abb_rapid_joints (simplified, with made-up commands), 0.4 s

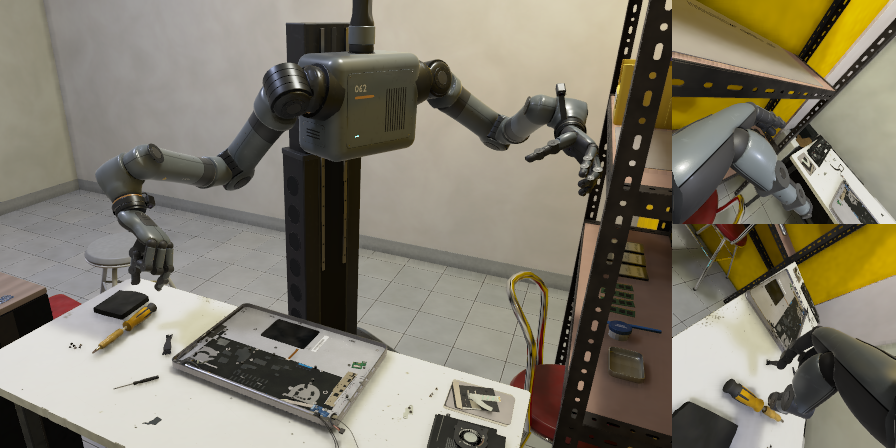R joints -42 11 68 123 80 -82 -85, 133 -612 91, 20 -37 -91, 90 43 2, 20, tips 17 21 124, 26 71 125, 6 44 75, -13 40 67. L joints 14 55 -11 128 76 -47 71, 547 104 295, -5 -92 -38, -99 1 12, 96, tips 17 13 122, 29 -106 124, 6 -107 125, -18 -107 121. Torso joints 608. Camera 1070 -865 582, -73 57 -38, 61 79 1
T_ROB_R: MoveAbsJ [-41.6,10.5,67.6,122.8,79.5,-81.8,-84.5], v10, fine, tool0;
T_ROB_R: g_MoveTo 20.5;
T_ROB_R: Set_thumb [16.6,20.5,123.6];
T_ROB_R: Set_index [25.7,71.4,125.1];
T_ROB_R: Set_middle [5.6,43.7,75.1];
T_ROB_R: Set_ring [-13.1,40.2,67.2];
T_ROB_L: MoveAbsJ [13.9,54.6,-10.9,127.9,75.9,-46.6,70.5], v10, fine, tool0;
T_ROB_L: g_MoveTo 96.0;
T_ROB_L: Set_thumb [16.8,12.6,122.0];
T_ROB_L: Set_index [29.1,-105.9,123.5];
T_ROB_L: Set_middle [5.6,-106.9,124.6];
T_ROB_L: Set_ring [-18.0,-107.0,121.0];
Set_torso [608.0];

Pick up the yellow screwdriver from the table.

T_ROB_R: MoveAbsJ [-41.9,7.0,69.4,121.8,81.0,-80.5,-82.9], v60, fine, tool0;
T_ROB_R: Set_thumb [16.2,21.1,123.8];
T_ROB_R: Set_index [25.8,71.4,125.1];
T_ROB_R: Set_middle [5.6,43.9,75.5];
T_ROB_R: Set_ring [-13.1,40.1,67.6];
T_ROB_L: MoveAbsJ [13.9,54.6,-10.9,127.9,75.8,-46.6,70.6], v10, fine, tool0;
